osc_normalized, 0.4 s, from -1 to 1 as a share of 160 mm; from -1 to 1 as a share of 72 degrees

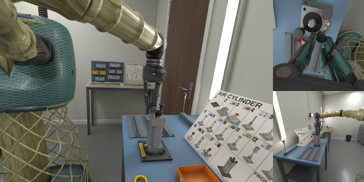R 617 -362 218, 0 0 -100, -99 11 0, 20. Base. Camera 471 -862 376, 16 96 -22, 99 -15 6

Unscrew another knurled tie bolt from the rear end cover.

[-0.080, -0.030, 0.001, -0.003, 0.002, 0.614, 0.82, 0.000, 0.000, 0.000]
